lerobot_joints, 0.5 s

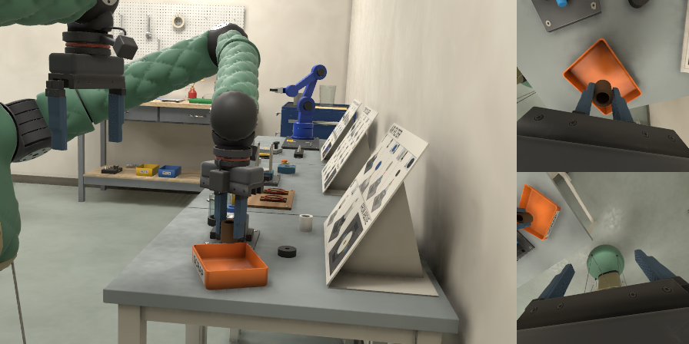R joints 120 49 -89 126 -61 97 -95, 541 -146 1060, 0 0 -100, -10 -99 0, 110. L joints 121 33 -118 113 111 -72 143, 686 71 883, 0 0 -100, 96 -29 0, 30. Torso joints 455. Camera 1039 -846 1166, -31 94 -17, 95 32 5
{"right_j1.pos": 119.9, "right_j2.pos": 48.6, "right_j3.pos": -89.4, "right_j4.pos": 125.9, "right_j5.pos": -61.0, "right_j6.pos": 96.6, "right_j7.pos": -95.2, "right_grip.pos": 100, "left_j1.pos": 121.4, "left_j2.pos": 33.2, "left_j3.pos": -117.6, "left_j4.pos": 113.0, "left_j5.pos": 110.7, "left_j6.pos": -72.5, "left_j7.pos": 143.2, "left_grip.pos": 28, "t1.pos": 455.1}

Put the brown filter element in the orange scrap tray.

{"right_j1.pos": 119.9, "right_j2.pos": 48.6, "right_j3.pos": -89.4, "right_j4.pos": 125.8, "right_j5.pos": -61.0, "right_j6.pos": 96.6, "right_j7.pos": -95.3, "right_grip.pos": 100, "left_j1.pos": 120.4, "left_j2.pos": 32.9, "left_j3.pos": -117.6, "left_j4.pos": 112.8, "left_j5.pos": 109.9, "left_j6.pos": -72.1, "left_j7.pos": 142.1, "left_grip.pos": 0, "t1.pos": 455.0}
